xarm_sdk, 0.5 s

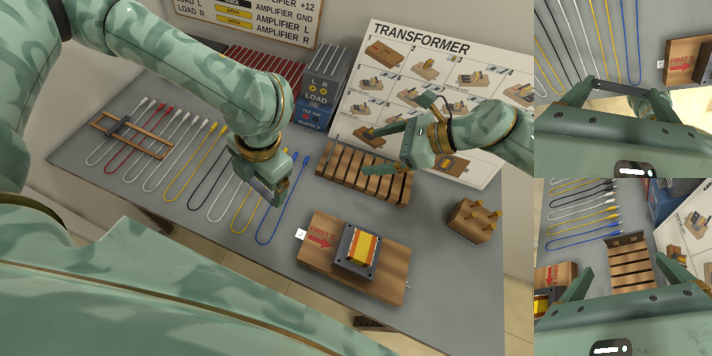R 547 -47 111, -1 71 -71, 100 1 0, 110. L 338 144 145, 0 0 -100, -35 -94 0, 95. Base. Head 25 60. Camera 128 29 576, 46 22 -86, 43 -90 0
right.set_servo_cartesian([546.8, -47.1, 111.5, -179.6, -45.0, 90.4])
right.set_gripper_position(848)
left.set_servo_cartesian([338.2, 144.1, 145.0, -179.9, 0.3, -20.5])
left.set_gripper_position(735)
base.move(0.0, 0.0, 0.0)
head.move(25.3, 59.5)

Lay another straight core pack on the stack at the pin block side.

left.set_servo_cartesian([324.0, 19.8, 156.0, -180.0, 0.1, -59.9])
left.set_gripper_position(657)
base.move(0.0, 0.1, 0.0)
head.move(25.4, 59.4)
